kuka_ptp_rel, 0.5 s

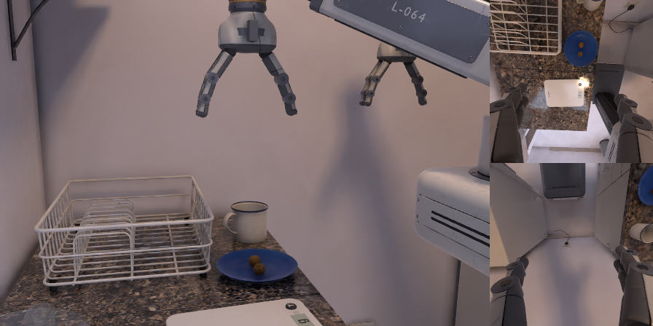R joints -24 108 183 0 -108 -66, 574 64 329, 0 0 -100, 0 100 0, 126, tips 0 -75 146, 12 74 147, -12 74 147. L joints 50 115 29 0 -115 40, 315 480 329, 0 0 -100, 0 -100 0, 126, tips 0 75 145, 12 -74 147, -12 -74 147. Torso joints 715. Camera -417 645 372, 96 -21 -18, -22 -98 0

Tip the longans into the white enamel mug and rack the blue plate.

L: PTP_REL {A1 -2.16, A2 -1.60, A3 -0.8, A4 -1.70, A5 1.16, A6 3.00}
L: GRIP(106.4)
L: SET_thumb({thumb_x 0.0, thumb_y -13.4, thumb_z 0.3})
L: SET_index({index_x 0.0, index_y 13.6, index_z 0.4})
L: SET_middle({middle_x 0.0, middle_y 13.6, middle_z 0.4})
